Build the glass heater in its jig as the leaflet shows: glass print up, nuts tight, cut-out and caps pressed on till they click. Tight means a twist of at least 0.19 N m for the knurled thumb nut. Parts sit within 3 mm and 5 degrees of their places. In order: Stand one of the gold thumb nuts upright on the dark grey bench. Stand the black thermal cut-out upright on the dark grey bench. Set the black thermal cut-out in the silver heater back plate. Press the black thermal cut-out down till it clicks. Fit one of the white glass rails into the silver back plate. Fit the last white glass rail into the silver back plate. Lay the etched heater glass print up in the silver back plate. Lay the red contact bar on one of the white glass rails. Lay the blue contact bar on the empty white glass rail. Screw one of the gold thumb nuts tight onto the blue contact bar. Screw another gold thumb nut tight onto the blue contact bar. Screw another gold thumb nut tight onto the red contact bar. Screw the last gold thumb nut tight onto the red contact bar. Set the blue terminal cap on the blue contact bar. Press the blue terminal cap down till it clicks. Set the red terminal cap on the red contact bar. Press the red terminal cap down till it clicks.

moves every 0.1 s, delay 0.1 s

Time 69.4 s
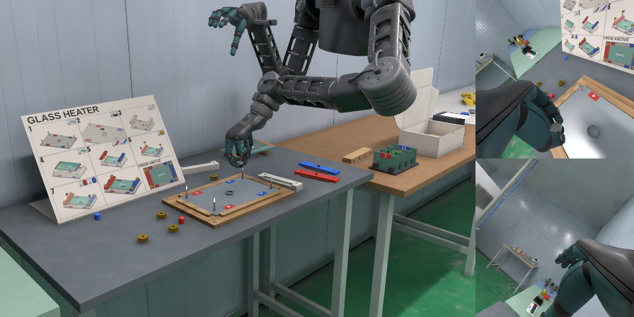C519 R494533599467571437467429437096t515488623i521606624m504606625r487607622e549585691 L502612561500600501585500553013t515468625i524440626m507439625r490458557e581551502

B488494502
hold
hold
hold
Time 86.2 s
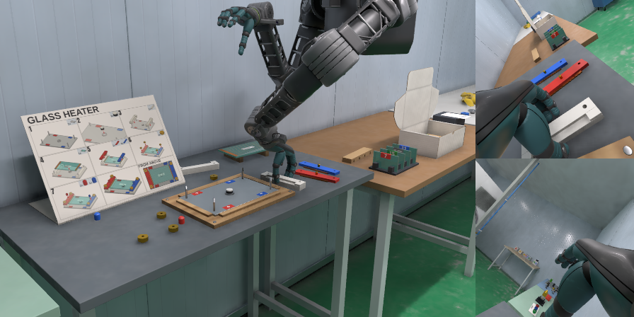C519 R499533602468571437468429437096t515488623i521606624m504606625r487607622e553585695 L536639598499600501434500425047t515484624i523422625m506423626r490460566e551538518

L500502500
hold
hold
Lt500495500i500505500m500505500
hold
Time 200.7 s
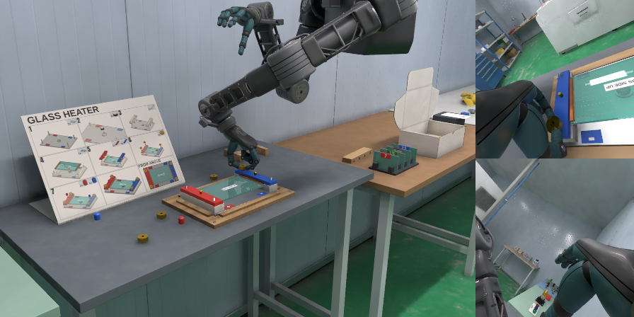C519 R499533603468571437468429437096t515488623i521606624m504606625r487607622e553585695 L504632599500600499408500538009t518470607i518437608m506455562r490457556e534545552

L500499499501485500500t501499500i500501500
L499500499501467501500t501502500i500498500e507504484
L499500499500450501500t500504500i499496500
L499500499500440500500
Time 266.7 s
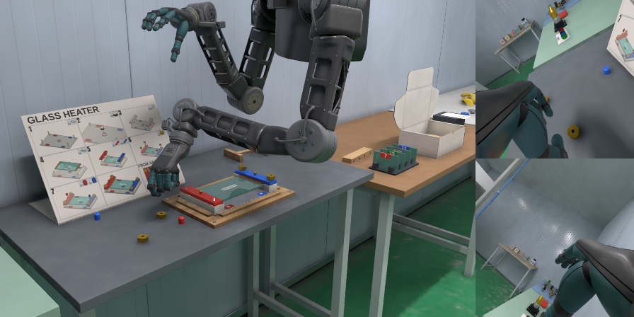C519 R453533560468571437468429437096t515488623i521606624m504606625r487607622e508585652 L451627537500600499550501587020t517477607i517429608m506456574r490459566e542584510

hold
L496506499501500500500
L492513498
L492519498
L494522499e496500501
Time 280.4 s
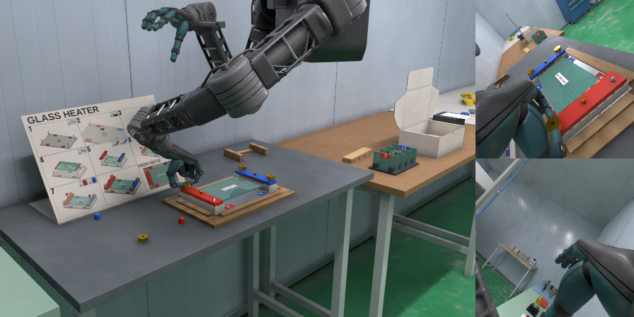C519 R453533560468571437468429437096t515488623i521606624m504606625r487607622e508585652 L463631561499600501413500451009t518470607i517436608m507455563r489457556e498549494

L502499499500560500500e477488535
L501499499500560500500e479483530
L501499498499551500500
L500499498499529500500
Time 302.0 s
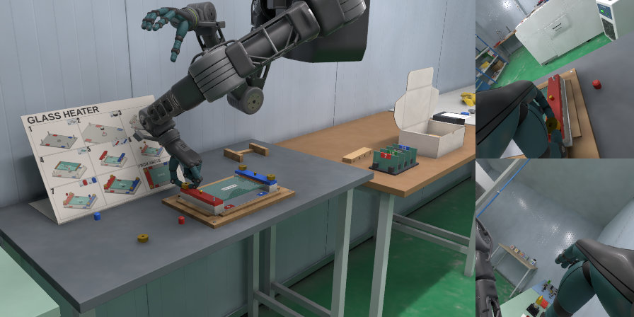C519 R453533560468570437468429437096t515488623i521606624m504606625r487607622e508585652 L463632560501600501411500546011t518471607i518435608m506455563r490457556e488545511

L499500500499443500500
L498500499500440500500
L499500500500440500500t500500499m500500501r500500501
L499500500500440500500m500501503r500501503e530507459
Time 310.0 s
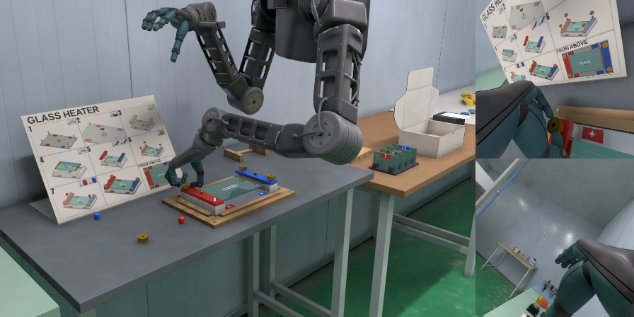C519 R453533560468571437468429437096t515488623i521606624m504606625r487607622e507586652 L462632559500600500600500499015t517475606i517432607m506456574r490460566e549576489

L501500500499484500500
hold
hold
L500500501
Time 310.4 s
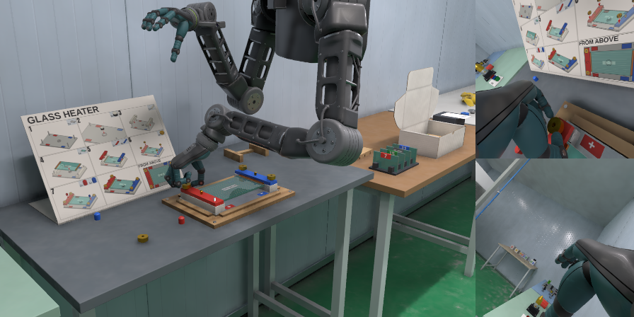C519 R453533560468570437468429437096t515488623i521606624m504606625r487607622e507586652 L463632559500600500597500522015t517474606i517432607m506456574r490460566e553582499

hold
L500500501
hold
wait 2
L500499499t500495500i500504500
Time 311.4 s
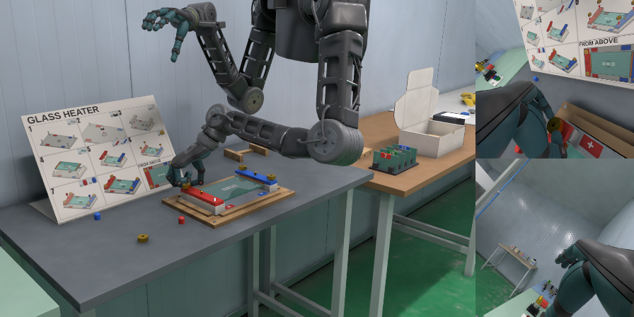C519 R453533560468571437468429437096t515488623i521606624m504606625r487607622e507586652 L463631559499600500597501523011t517473607i518436608m506456574r490460566e553582499

L499500500500523500500t501486494i502512494m500500497r500500498
L499500500500528500500t502476489i503518488r500500497e490483468
L499500500501530500500t502475487i504520487m500500497
L498500501501530499500t501474486i504522486m500500497r500500497
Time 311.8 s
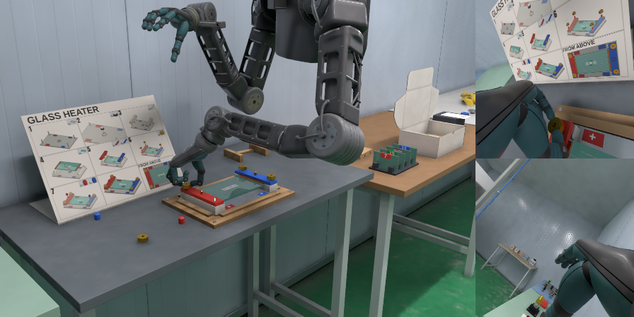C519 R453533560468570437468429437096t515488623i521606624m504606625r487607622e507586652 L463631559499600500600501492010t519472607i519437608m506456571r490460564e551578491

L498501501500531499500m500500497r500500497
L498502501500531500500m500500497
L499502501501531500500i505523485m500500497r500500497
L499503501501530500500
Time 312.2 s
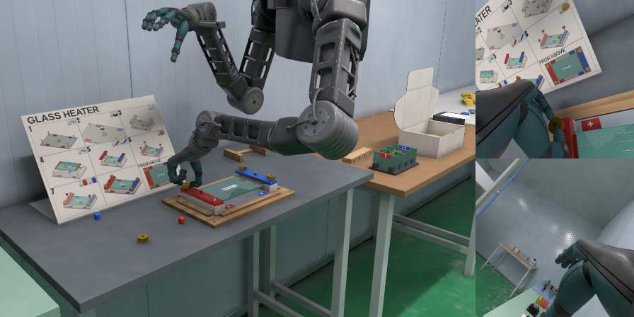C519 R453533560468570437468429437096t515488623i521606624m504606625r487607622e507586652 L462631559500600500585500447010t522471607i518437608m506456567r490460560e542568479

L500503502500530500500m500500497r500499497
L500504502500531500500
L501504502500531499500
L502505503501531499500t495475485i505523484m500499498r500499499
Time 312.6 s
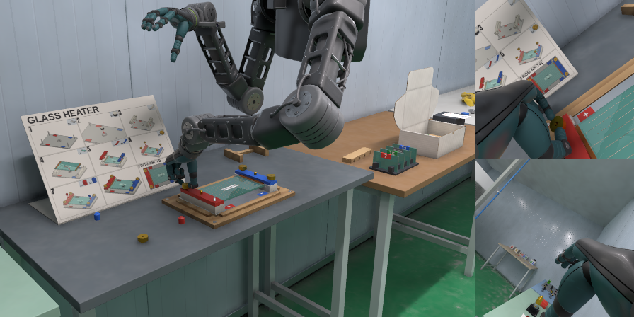C519 R453533560468570437468429437096t515488623i521606624m504606625r487607622e507586652 L461631559499600501560501420009t524471607i518437608m507456564r490459557e535561474

L503505503500529499500
L503505502500520500500
hold
hold
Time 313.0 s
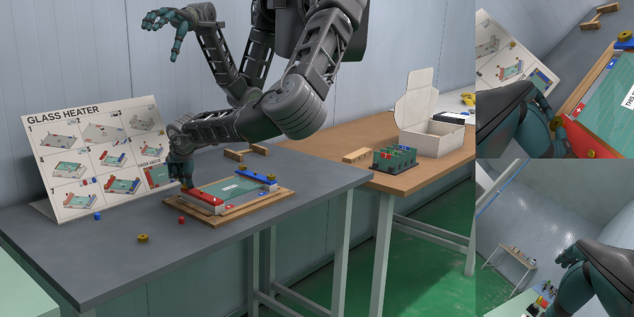C519 R453533560468570437468429437096t515488623i521606624m504606625r487607622e507586652 L461631560500600501533501406009t525470607i518437608m507455563r490458556e526556473

hold
L503503501t497487494i503513493
L503501501t500500499i500501500
Lt500502500i500498500
L503500501t499505500i499496500
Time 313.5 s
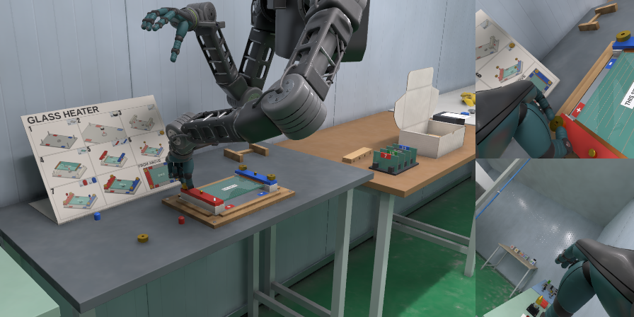C519 R453533560468571437468429437096t515488623i521606624m504606625r487607622e507586652 L461631560500600501532501405010t526471607i518437608m507455563r490458556e526556473

L502493500t497508500i499492499m500501503r500501502
L500484499500499500500t494506500i499492499m500501506r500501505
L497474494500493500500t494502500i500496500r500502506
L496470486500484500500t495499500m500500506r500501506
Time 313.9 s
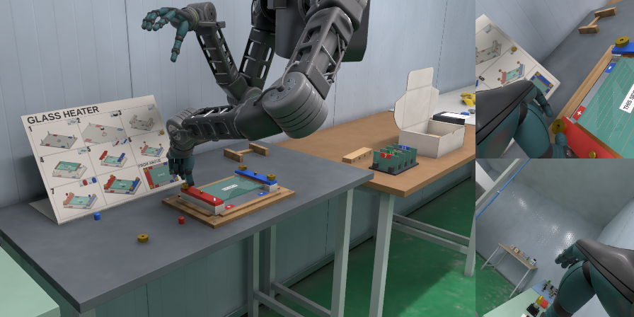C519 R453533560468570437468429437096t515488623i521606624m504606625r487607622e507586652 L462627560500600501533501406021t521478607i517428608m507456567r490459560e526555472

L492474471500470500500i500501500m500500506r500501505
L488482459500459499500r500500503
L486491453500452500500t499500500
L486496455500449500500
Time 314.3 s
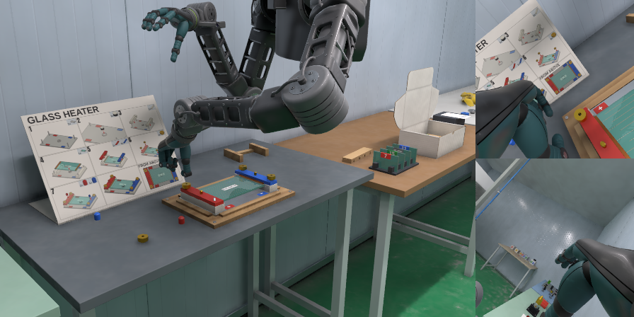C519 R453533560468570437468429437096t515488623i521606624m504606625r487607622e507586652 L458617547500600501571500429019t518477607i517429608m506456574r490460565e535551466

L487499457500448500500
L487500458499447500500
L487501458499447501500e507517512
L486502458499447501500
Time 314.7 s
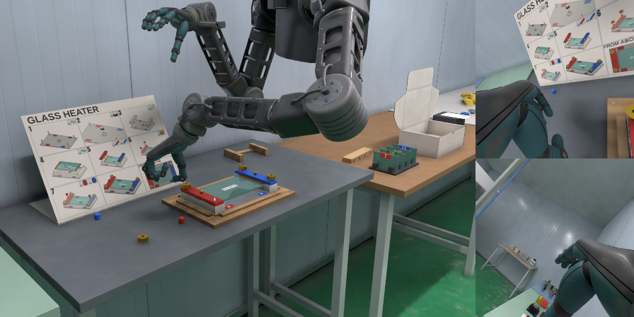C519 R453533560468571437468429437096t515488623i521606624m504606625r487607622e507586652 L452617527500600501600500504020t517477607i517429608m506456574r490460566e545557467

L485505455499448501500
L486509456499451500500
L489516462499459500500
L491521470500468499500
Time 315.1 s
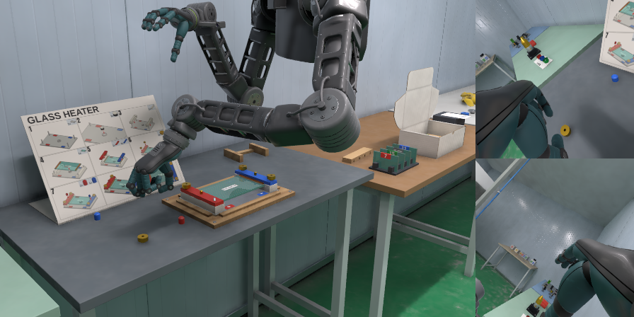C519 R453533560468571437468429437096t515488623i521606624m504606625r487607622e507586652 L447619511499600500579501561020t517477607i517429608m506456574r490460566e544563473

L495521482500479499500
L498517493499488500500e493506509
L500510499499495500500e496502504
hold
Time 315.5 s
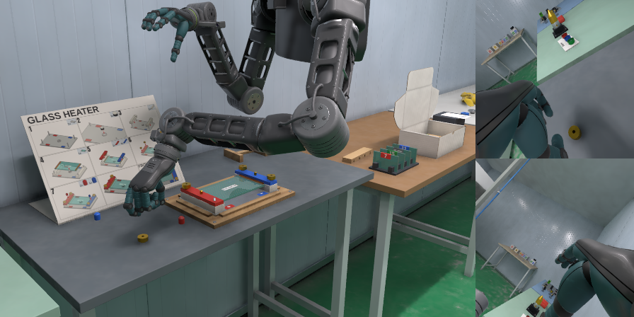C519 R453533560468571437468429437096t515488623i521606624m504606625r487607622e507585652 L445626505499600500560501580020t517477607i517429608m506456574r490460566e541568479

hold
hold
L496507500
L492514499
L491521499501501500500
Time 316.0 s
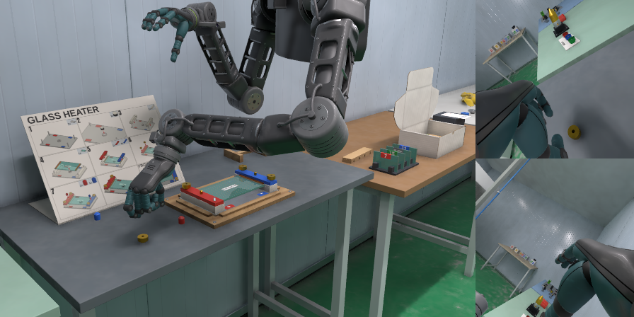C519 R453533560468571437468429437096t515488623i521606624m504606625r487607622e508585652 L444628504499600500560501580020t517477607i517429608m506456574r490460566e540568480

L495524499
L498526499
L500525500
L500522501
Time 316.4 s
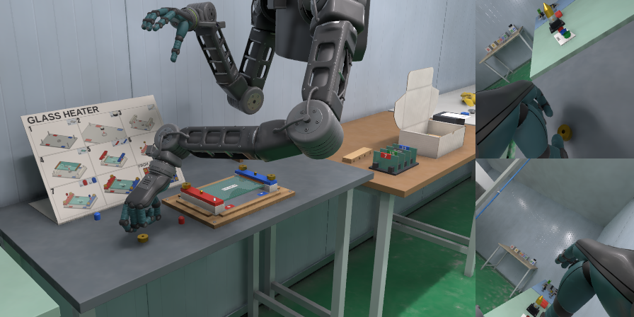C519 R453533560468571437468429437096t515488623i521606624m504606625r487607622e508585652 L442637504500600501561500580020t517477607i517429608m506456574r490460566e538570483

L500518500
L500511500
hold
hold
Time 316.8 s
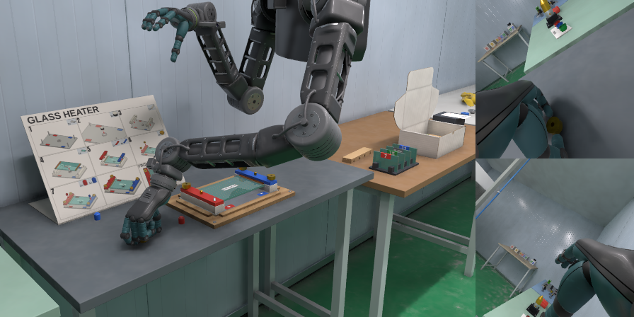C519 R453533560468571437468429437096t515488623i521606624m504606625r487607622e508585652 L442644504500600501561500579020t517477607i517429608m506456574r490460566e538572486

hold
hold
hold
L500499499
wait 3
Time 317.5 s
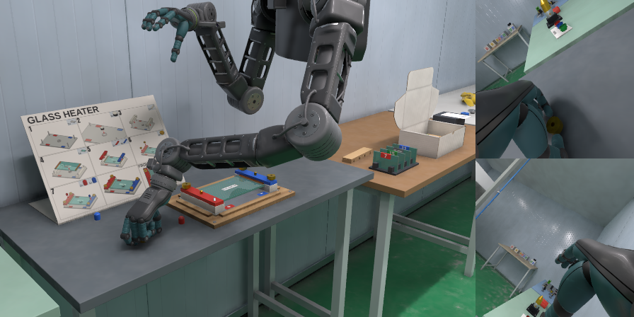C519 R453533560468571437468429437096t515488623i521606624m504606625r487607622e508585652 L442644504499600501561500579020t517477607i517429608m506456574r490460566e538572486

Lt500495500i500505500
hold
Li500505500
Li500505500
Lt500499500i500505500
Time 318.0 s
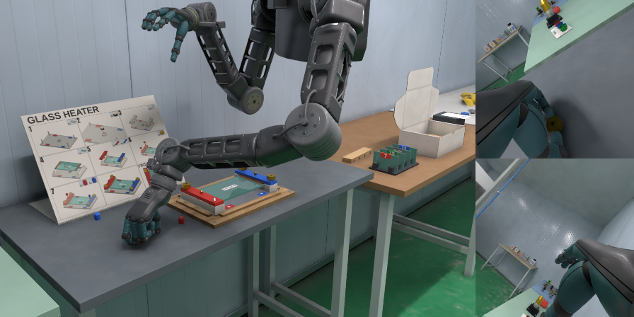C519 R453533560468571437468429437096t515488623i521606624m504606625r487607622e508585652 L442644504499600501561500579012t517473607i517434608m507456574r490460566e538572486

Lt500498500i500501500
Lt500500499i500501499
Lt501498498i501504498m500500498r500500498
Lt500496498i501506497m500500497r500500497
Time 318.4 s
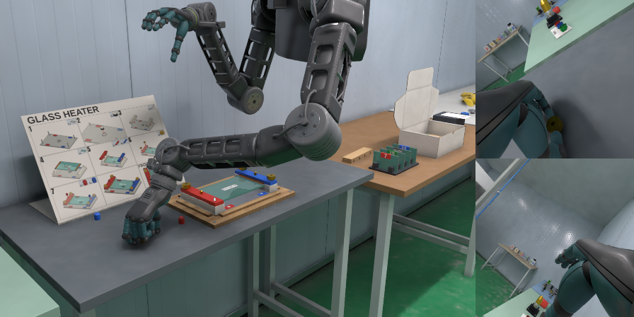C519 R453533560468571437468429437096t515488623i521606624m504606625r487607622e508585652 L442644504499600501561500579011t517473607i518436608m507456574r490460566e538572486

Lm500500497r500500497
Lt500494498i501507497m500500497r500500497
Lm500500497r500500497
L500499500m500500497r500500497
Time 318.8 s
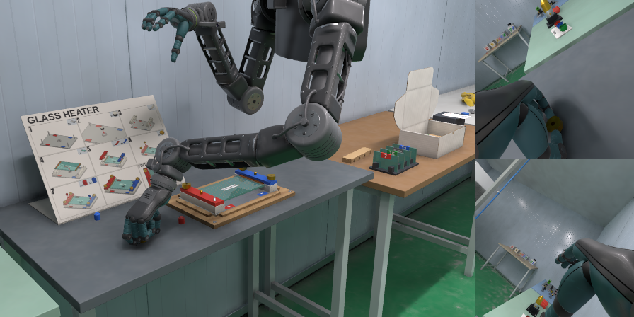C519 R453533560468571437468429437096t515488623i521606624m504606625r487607622e508585652 L442644504499600501561500579010t517471606i518437608m507456570r490460562e538572486

L500496500m500500497r500499497
L500490500
L500482500m500500497r500499498e499495493
L502471502e500493490
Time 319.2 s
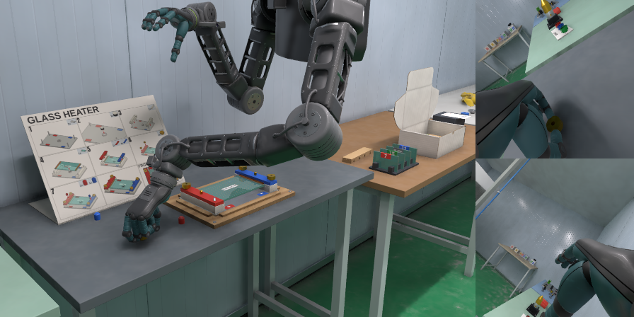C519 R453533560468571437468429437096t515488623i521606624m504606625r487607622e508585652 L442640504499600501561500580009t517471607i518437608m507456566r490459558e538571484

L505458505500499500500m500500497r500499498e502492488
L516452513500498499500e507493489
L530453525500497499500e512496492
L545465536500497499500m500499499r500499499e517501497
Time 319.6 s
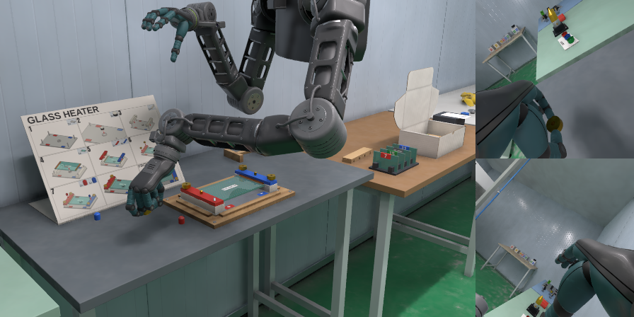C519 R453532560468570437468429437096t515488623i521606624m504606625r487607622e507586652 L446625507500600501559500581009t517471607i518436608m507456563r490458556e540569481

L554481544499497500500e520507503
L558495547499497499500e521512509
L558503548500497499500e521514514
L552510543500497499500e520514516
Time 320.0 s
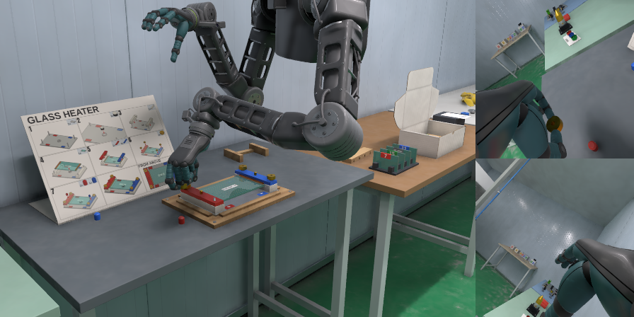C519 R453533560468571437468429437096t515488623i521606624m504606625r487607622e507586652 L471618527500600500555500583010t517471607i518436608m507455562r490457555e550572483

L543519535e518512516
L529524523500498500500e514509512
L514523511
L503516503
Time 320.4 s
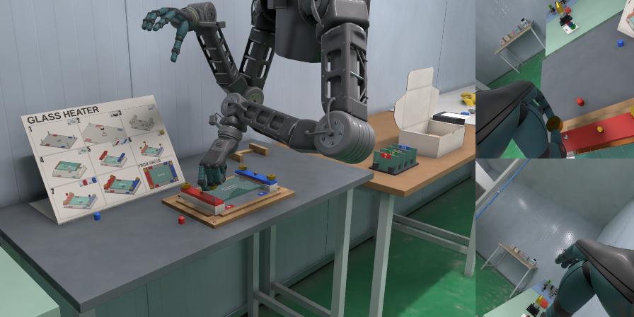C519 R453533560468571437468429437096t515488623i521606624m504606625r487607622e507585652 L484625537500600500553500585010t517471607i518436608m507455562r490457555e555576487

hold
L500502500
hold
hold
Le505502504
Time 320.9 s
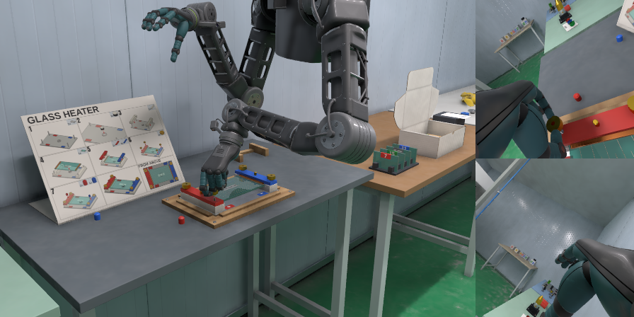C519 R453533560468570437468429437096t515488623i521606624m504606625r487607622e507586652 L484628537500600500553500585010t517471607i518436608m507455562r490457555e556576488

Le515507512
Le523511520
Le526512525
L500500501e527510527
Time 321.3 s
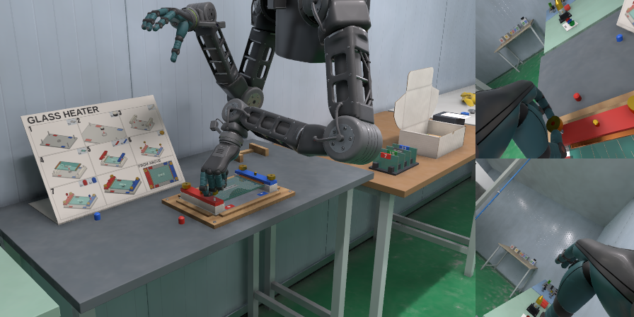C519 R453533560468571437468429437096t515488623i521606624m504606625r487607622e507586652 L484628537500600500553500585010t517471607i518436608m507455562r490457555e561579492

Le526509530
L500500500500501500500e524507529
Le515504519
hold
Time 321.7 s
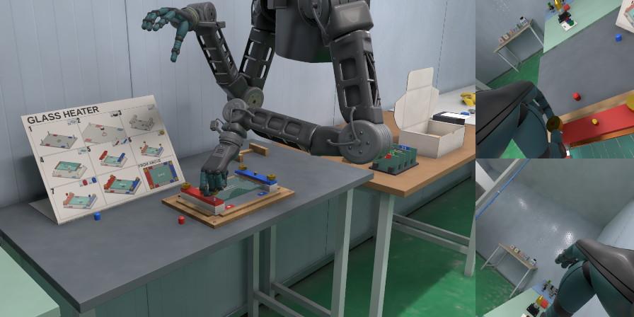C519 R453533560468571437468429437096t515488623i521606624m504606625r487607622e507585652 L484628537500600500553499585010t517471607i518436608m507455562r490457555e571583504

hold
hold
hold
L501504501500499501500
L502508501
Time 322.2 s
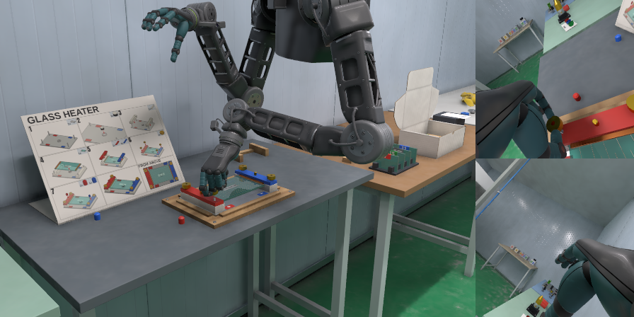C519 R453533560468571437468429437096t515488623i521606624m504606625r487607622e508585652 L484628537500600500553500585010t517471607i518436608m507455562r490457555e573583506

L502510501
L501509500
L500506500
hold
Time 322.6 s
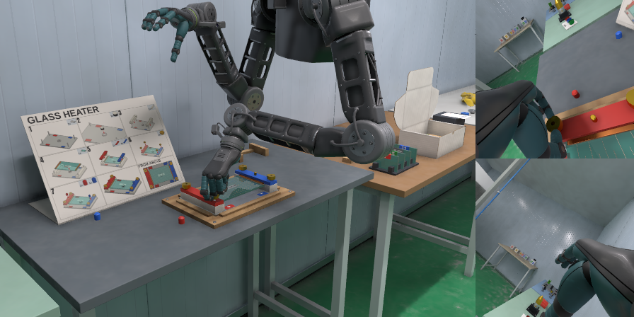C519 R453533560468570437468429437096t515488623i521606624m504606625r487607622e508585652 L484631537499600500553500585010t517471606i518436608m507455562r490457555e574583506

hold
L500500500500506499500t501491496i502512495m500500501r500500501
L499499500500515499500t501485494i503517492
L498500499500532499500t502484493i504518491
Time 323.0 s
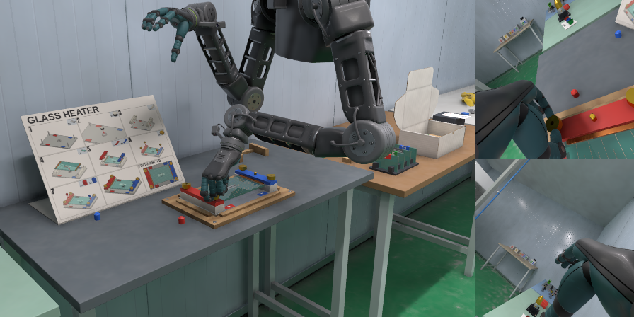C519 R453533560468571437468429437096t515488623i521606624m504606625r487607622e508585652 L484631537499600500555500584009t517470606i518437607m507455563r490457556e574582505

L497500500500548500500e500470439
L497500500500558500500t502485493i503516492
L497500500501560499500t502486494m500500499
L497500501501560499500t502487494i503514493r500500499
